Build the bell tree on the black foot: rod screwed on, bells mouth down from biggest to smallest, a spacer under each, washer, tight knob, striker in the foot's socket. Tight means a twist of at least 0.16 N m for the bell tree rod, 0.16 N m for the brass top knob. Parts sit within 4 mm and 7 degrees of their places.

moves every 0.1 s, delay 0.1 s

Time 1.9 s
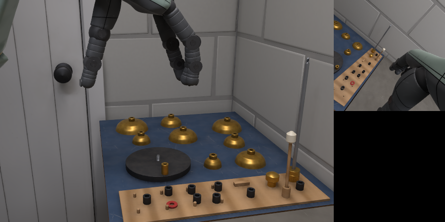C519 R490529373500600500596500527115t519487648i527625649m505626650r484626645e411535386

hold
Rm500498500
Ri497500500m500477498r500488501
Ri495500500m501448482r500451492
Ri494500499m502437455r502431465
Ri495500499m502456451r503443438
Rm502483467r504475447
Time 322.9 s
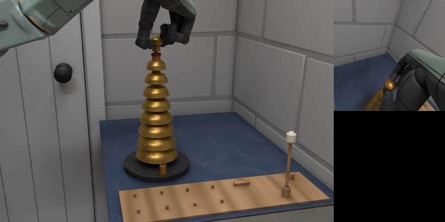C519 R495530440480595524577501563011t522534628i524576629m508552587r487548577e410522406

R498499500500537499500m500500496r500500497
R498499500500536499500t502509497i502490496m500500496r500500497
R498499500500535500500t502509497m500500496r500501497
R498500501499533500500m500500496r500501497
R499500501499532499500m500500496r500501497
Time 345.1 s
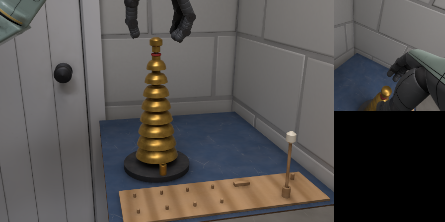C519 R494520440492595530596500527059t520518649i527598650m505595650r484597645e406523408

Rt500509500i500490500m500490500r500489500
Rt500509500i500489500m500489500r500489500
Rt500509500i500489500m500494500r500494500
Rt500503500i500494500m500495500r500495500
Rt500503500i500496500r500496500
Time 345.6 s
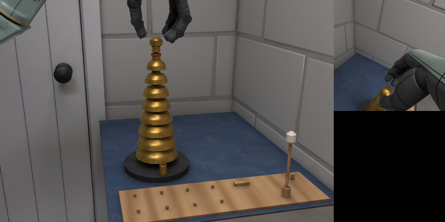C519 R494520440492595530596500527032t520531649i527582650m505582650r484583645e406523408

Rt500502499i500496499m500498499
R500501500t500501500i500498500m500499500r500499500
R501504500t500501500
R500507500i500501500
R500508500
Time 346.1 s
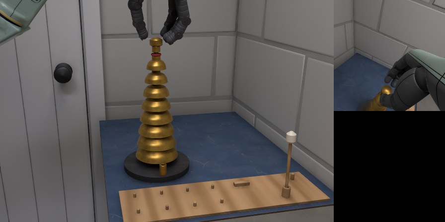C519 R494522440492595530596500527028t520532649i527579650m505580650r484581645e405524408

R500508500
R500506500
R500504500
hold
hold
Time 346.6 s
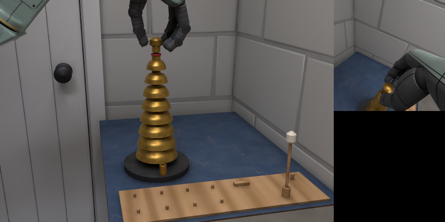C519 R494524440492595530596500527028t520533649i527580650m505580650r484581645e403524408

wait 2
Rt500501500i500499500m500498500r500498500
Rt500505500i500495500m500494500r500495500
Rr500495500
Rt500504500i500499500m500497500r500495500
Rt500503499i500497499m500498499r500494500
Rt501514496i500491498m500495498
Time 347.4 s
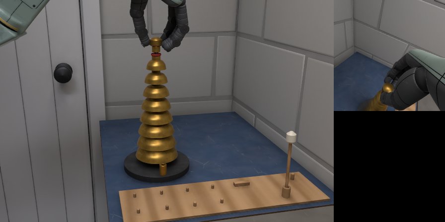C519 R494524440492595530596500527021t520536649i527577650m505576651r484572646e403524408

Rt502523492i499485495m501492496
Rt502526491i499484495m501491496
Rt502524492
Rt501518495i500488497m500493498r500499500
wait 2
Ri499488496
R500500500500501501500
R499500500500506501500
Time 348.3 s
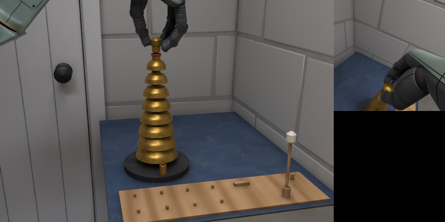C519 R494524440492595530597500526019t520538648i528576650m505575650r484569645e403524408

R499500500500512500500
R499500500500514500500
R499500500500515500500
R499500500500516500500
R499500500500515500500t503519494i499488496m501492497
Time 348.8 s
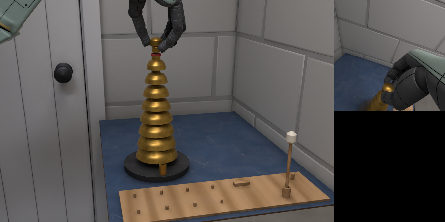C519 R494524440499595531600500502019t519538648i527576650m505576650r484569645e398526410

R499500500499515500500t503522492i499486495m501491496
R500500500499516500500t503518494i499489496m500492497
R500500500500515500500m500492497
R499500500500515500500
R500500500500516500500t505521493i499488496
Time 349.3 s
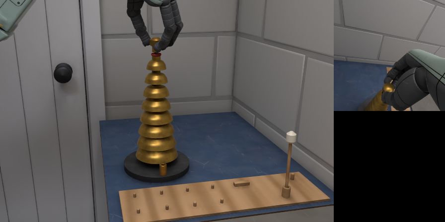C519 R494524440508595530596500473019t517538648i527575650m505576650r484569645e395527413

R500500500500516500500t506524492i499486495m501491496
R500500499500515500500t507526491i499485495m501490496
R500500499500515500500t508526491m501489496
R500500499499516500500
R500500499499516500500t509526491
